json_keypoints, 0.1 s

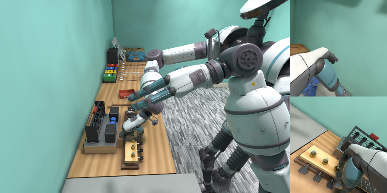R 683 19 49, -1 0 -100, 99 -13 -1, 13, tips 24 34 133, 26 81 135, 9 54 93. L 659 297 507, 60 -57 -56, -71 -70 -5, 119, tips 21 14 152, 30 -130 154, 6 -130 154. Base. Camera 764 724 738, -18 -85 -49, -98 19 3
{"right": {"points": [683.6, 18.8, 168.7, 666.5, 20.9, 48.8, 699.0, 16.6, 48.6], "thumb": [24.1, 34.3, 132.9], "index": [25.8, 81.3, 135.0], "middle": [8.7, 53.9, 93.2]}, "left": {"points": [586.9, 365.0, 574.8, 609.9, 248.1, 504.0, 708.3, 346.0, 510.7], "thumb": [21.4, 13.5, 151.9], "index": [29.9, -129.6, 153.6], "middle": [5.8, -130.1, 154.5]}, "base": [0.0, 0.0, 0.000]}

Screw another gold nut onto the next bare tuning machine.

{"right": {"points": [688.0, 30.1, 168.7, 671.3, 32.2, 48.7, 703.5, 28.0, 48.6], "thumb": [24.0, 34.5, 132.9], "index": [25.3, 80.4, 134.9], "middle": [8.7, 53.8, 93.2]}, "left": {"points": [587.4, 365.7, 574.6, 610.4, 248.7, 503.8, 708.8, 346.7, 510.4]}}
